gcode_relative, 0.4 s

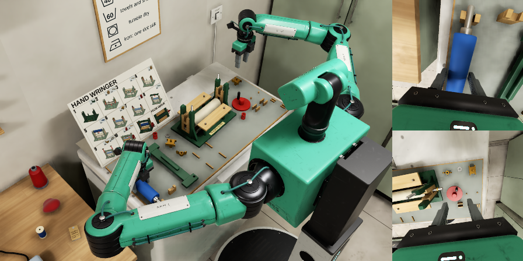R 602 -312 228, 0 0 -100, 12 -99 0, 48. L 486 354 41, 1 0 -100, 6 -100 1, 53. Camera -268 775 1267, 49 -46 -74, -67 -74 2

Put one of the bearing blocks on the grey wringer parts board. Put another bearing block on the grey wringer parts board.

T1 G91 G1 X-0.6 Y21.5 Z1.1
T2 G91 G1 X-0.1 Y-1.9 Z40.6
